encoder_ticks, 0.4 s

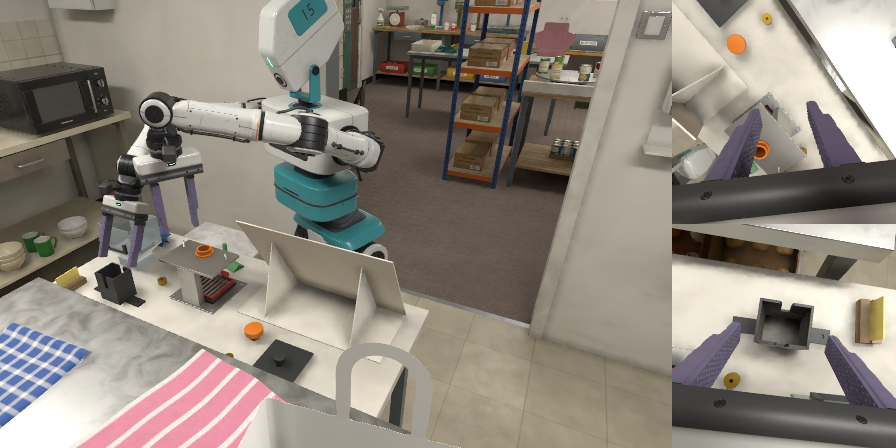R joints 100 26 -112 75 -90 52 -151, 654 -118 116, 40 17 -90, 39 -92 0, 104. L joints 117 20 -103 56 -68 101 117, 569 179 317, 0 0 -100, 99 -13 0, 56. Torso joints 317. Base. Camera 889 1083 810, -57 -66 -48, -76 66 0
3180,2340,772,2905,1029,2636,335,104,3374,2279,873,2683,1280,3198,3382,56,317,0,0,2048

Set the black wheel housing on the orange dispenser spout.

3162,2328,771,2882,1025,2625,328,104,3374,2279,873,2682,1280,3198,3381,56,317,0,0,2048
